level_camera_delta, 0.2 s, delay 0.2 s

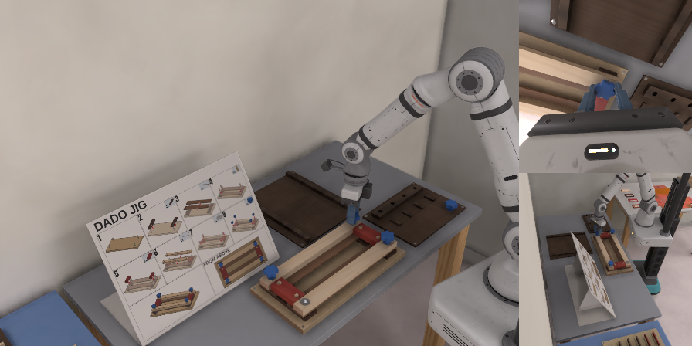R 229 993 1279, 0 100 0, 40 0 91, 34. Base. Camera 1922, -2 55 84, 100 4 0

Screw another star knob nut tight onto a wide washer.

R500501500500497500510 B500500500
